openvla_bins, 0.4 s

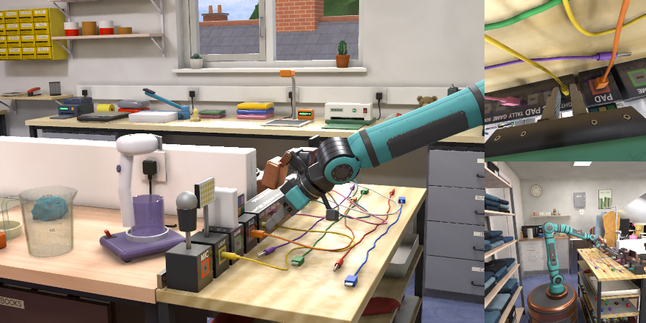R 72 145 1449, -63 66 42, -40 19 -90, 19. Base. Camera 471, -3 -98 -19

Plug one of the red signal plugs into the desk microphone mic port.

135 112 121 128 121 127 45 128 128 128
